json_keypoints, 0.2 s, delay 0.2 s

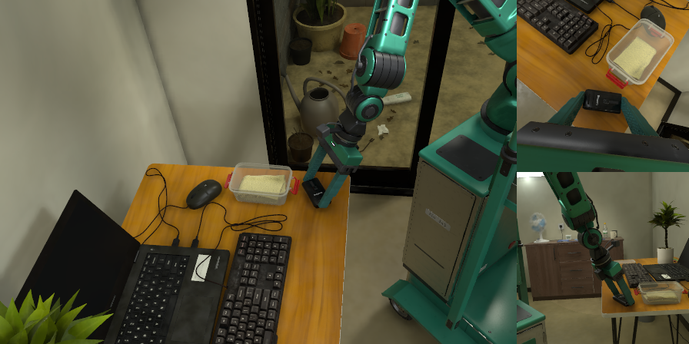R 434 485 21, 12 45 -89, 97 -26 0, 85. Camera -213 990 977, 61 -32 -73, -57 -81 -11
{"arm": {"points": [420.1, 431.4, 127.8, 383.5, 498.7, 21.5, 485.2, 471.1, 21.3]}}

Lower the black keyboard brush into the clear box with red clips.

{"arm": {"points": [414.5, 424.9, 172.8, 384.0, 490.2, 66.6, 472.4, 467.0, 66.3]}}
